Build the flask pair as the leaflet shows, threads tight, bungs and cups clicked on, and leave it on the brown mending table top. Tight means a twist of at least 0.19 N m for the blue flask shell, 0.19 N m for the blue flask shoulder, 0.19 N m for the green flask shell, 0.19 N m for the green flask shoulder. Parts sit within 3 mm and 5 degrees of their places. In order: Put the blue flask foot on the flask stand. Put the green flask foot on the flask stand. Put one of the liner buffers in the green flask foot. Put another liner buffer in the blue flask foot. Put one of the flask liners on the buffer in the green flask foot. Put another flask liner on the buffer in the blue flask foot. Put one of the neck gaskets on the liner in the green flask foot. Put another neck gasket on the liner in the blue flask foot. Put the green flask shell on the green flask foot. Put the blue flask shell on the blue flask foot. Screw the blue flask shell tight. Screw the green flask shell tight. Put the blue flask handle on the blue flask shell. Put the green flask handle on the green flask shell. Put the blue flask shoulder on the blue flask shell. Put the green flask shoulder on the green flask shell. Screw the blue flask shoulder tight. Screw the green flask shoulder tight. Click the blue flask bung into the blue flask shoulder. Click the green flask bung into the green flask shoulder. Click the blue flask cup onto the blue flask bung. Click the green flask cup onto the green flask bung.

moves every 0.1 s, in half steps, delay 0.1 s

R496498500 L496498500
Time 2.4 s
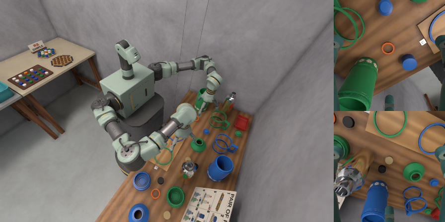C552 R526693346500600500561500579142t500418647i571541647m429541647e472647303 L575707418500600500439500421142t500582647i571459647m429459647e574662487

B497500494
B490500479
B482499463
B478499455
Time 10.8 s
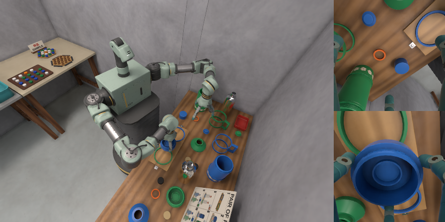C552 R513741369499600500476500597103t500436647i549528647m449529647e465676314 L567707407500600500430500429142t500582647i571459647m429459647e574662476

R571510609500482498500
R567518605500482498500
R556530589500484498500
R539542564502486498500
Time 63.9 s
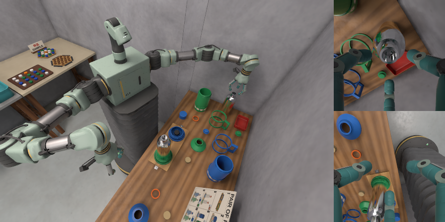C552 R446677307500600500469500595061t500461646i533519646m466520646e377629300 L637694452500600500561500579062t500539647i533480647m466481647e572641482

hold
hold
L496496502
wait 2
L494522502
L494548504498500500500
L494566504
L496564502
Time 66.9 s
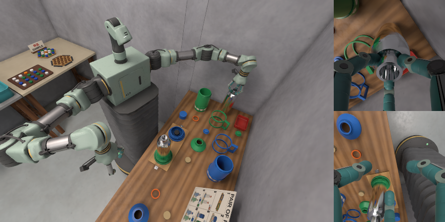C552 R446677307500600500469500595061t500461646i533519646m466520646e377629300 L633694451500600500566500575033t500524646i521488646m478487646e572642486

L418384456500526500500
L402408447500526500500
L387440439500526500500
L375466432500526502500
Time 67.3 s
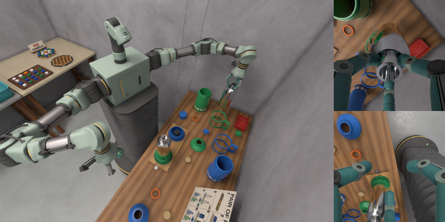C552 R446677306500600500469500595061t500461646i533519646m466520646e377629300 L620676443501600500576500564033t500524646i521488646m478487646e569634491

L371484430500526502500
L367496428500526502500
L367506428500526502500
L367510428500526502500
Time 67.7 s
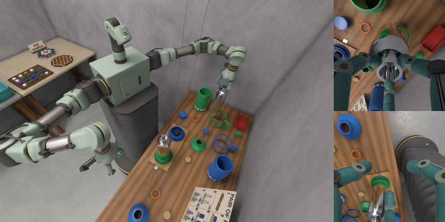C552 R446677306500600500469500595061t500461646i533519646m466520646e377629300 L599674432501600500585500553033t500524646i521488646m478487646e568634493

L367514428500526502500
L367518428500524502500e516506453
L369520430500524502500
L369522430498526502500
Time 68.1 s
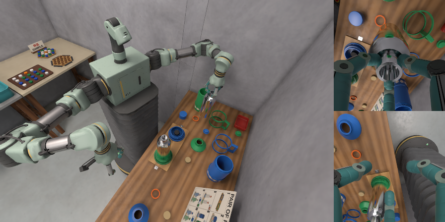C552 R446677306500600500469500595061t500461646i533519646m466520646e377629300 L578677420501600500592499540033t500524646i521488646m478487646e570635489

L369522430498526502500
L369522430498526502500
L371520430500526502500
L371520430500526502500
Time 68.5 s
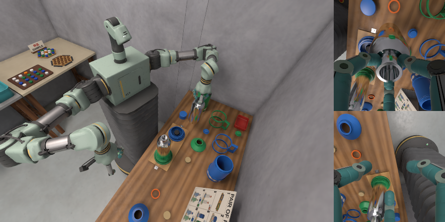C552 R446677306500600500469500595061t500461646i533519646m466520646e377628299 L557681409500600500597500526033t500524646i521488646m478487646e573637477

L373522432500526502500
L375526434500524502500
L392532445498522500500
L420542460498518500500
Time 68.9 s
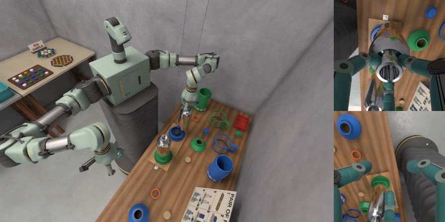C552 R446677306500600500469500595061t500461646i533519646m466520646e377628299 L537685397500600500599500512033t500524646i521488646m478487646e575640457

L453540478498514500500
L478528493
hold
hold
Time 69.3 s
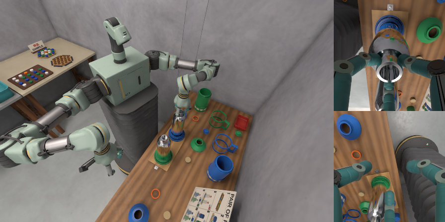C552 R446677306500600500469500595061t500461646i533519646m466520646e377628300 L529692393500600500600500505033t500524646i521488646m478487646e573645445

hold
hold
hold
hold
L502496502
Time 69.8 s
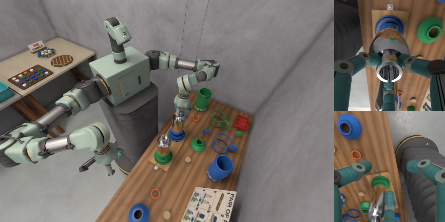C552 R446677306500600500469500595061t500461646i533519646m466520646e377628300 L529692393500600500600500504033t500524646i521488646m478487646e573645445

L504496504
hold
hold
hold
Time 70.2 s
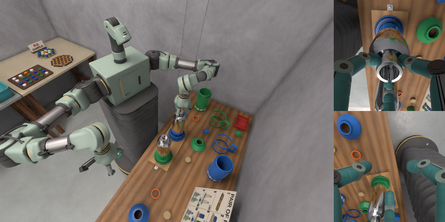C552 R446677306500600500469500595061t500461646i533519646m466520646e377628300 L529692393500600500600500504033t500524646i521488646m478487646e573645446

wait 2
L498498502
L498502504m524517485
L498506504
L498508504
L498510504
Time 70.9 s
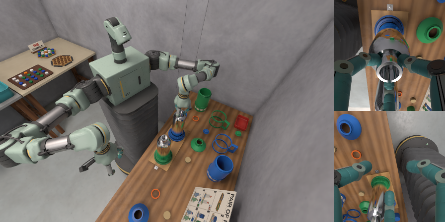C552 R446677306500600500469500595061t500461646i533519646m466520646e377628300 L529693393500600500600500504033t500524646i521488646m478487646e573646446

L498510502
L498510502
L500510502
L500510502
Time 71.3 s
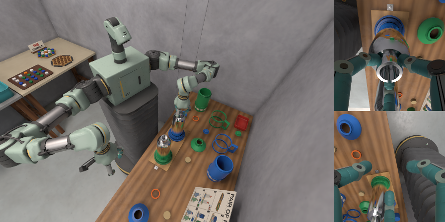C552 R446677306500600500469500595061t500461646i533519646m466520646e377628300 L529695393500600500600500504033t500524646i521488646m478487646e573647446

L500508504
L500506504
L500504504
hold
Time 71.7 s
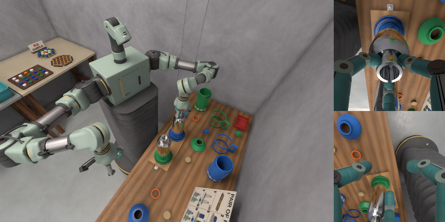C552 R446677306500600500469500595061t500461646i533519646m466520646e377628300 L529697393500600500600500504033t500524646i521488646m478487646e573648446

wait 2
Rt500497500i503502500m497501500 Lt500489496i487507494m513509494
L498496502t500499500i499500500m501500500
Rm498501500 Lt500501500i501499500m499499500
Lt500503500i502499500m498499500
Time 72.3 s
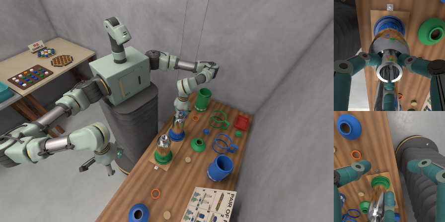C552 R446677306500600500469500595065t500459646i535520646m465520646e377628300 L529697393500600500600500504035t500525647i522488646m477487646e573649446

Lt500503500i503499500m497499500
R502500502 L500494504t500508500i507496500m493497500
R518522497 L500472504t500511500i510494500m491495500
R539548490 L506446508500498500500
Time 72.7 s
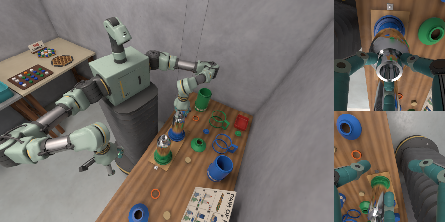C552 R446677306500600500469500595067t500459646i536521646m464521646e377628300 L529697393500600500600500504044t500530647i526486647m474485647e573649446

R561580483500502500500 L525428525500490500500
R575598478 L548424546500484500500
R583610476 L571436569500478500500
R585614476 L584452584500476502500
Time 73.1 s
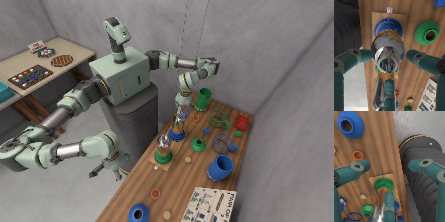C552 R454688303500600501470499595067t500459646i536521646m464521646e384632297 L532688396500600500600500508061t500538647i534481647m467481647e574642450

R585614476 L592464592502476502500
R585616476 L592468592500476500500
R585614474 L590470590502476500500
R585616474 L586472584500476498500
